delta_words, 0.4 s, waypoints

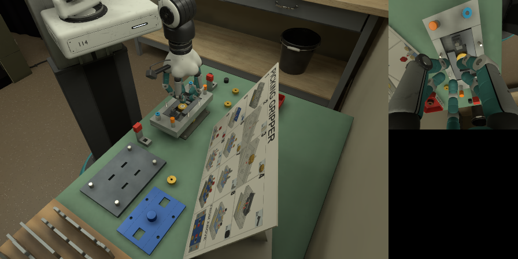R -36 511 623, 3 100 1, 26 -1 97, 31, tips 0 -23 147, 22 -7 147, 14 19 146, -14 19 147, -22 -7 146. Base. Camera 636, -1 73 68, 100 2 0

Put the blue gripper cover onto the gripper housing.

R left 22 up 6 near 92 tipaway 0 open 1t500501500i500500500m500500500r500501500l500500500 B500500500
